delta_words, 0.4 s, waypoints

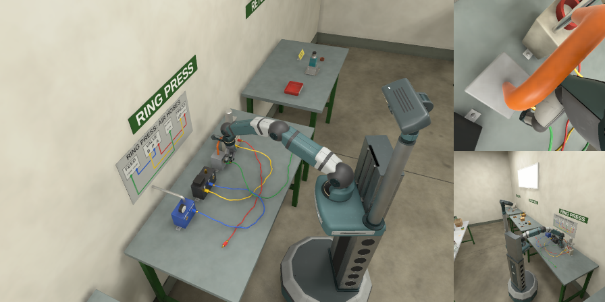R -87 1424 1360, -21 78 -59, 42 62 67, 3, tips 18 34 108, 18 59 108, 7 45 63. Base. Camera 1473, -5 70 72, 100 7 0

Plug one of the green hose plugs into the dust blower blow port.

R right 12 up 1 near 5 tipaway 0 close 3t503515490i503487492m500501498
